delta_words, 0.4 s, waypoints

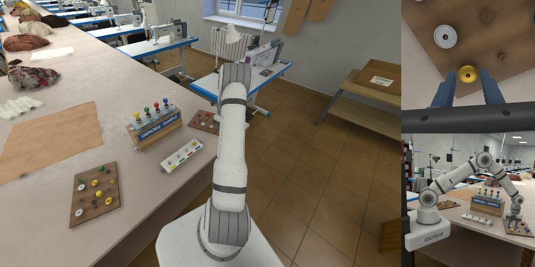R 132 691 706, 0 100 0, 71 0 71, 36. Base. Camera 730, 0 73 69, 100 0 0

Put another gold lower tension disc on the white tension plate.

R left 1 down 7 tipaway 0 B500500500
